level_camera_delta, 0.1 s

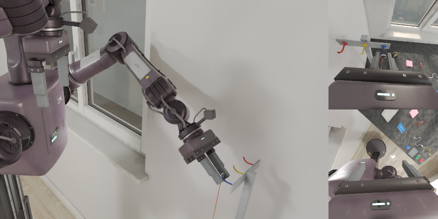R -228 217 525, 0 100 0, 0 0 -100, 110. L 179 433 527, 59 58 -57, -69 -1 -73, 21. Base. Camera 1739, 3 43 90, 100 -7 0

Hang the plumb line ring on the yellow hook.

R500500500 L495496505500500500491 B500500500
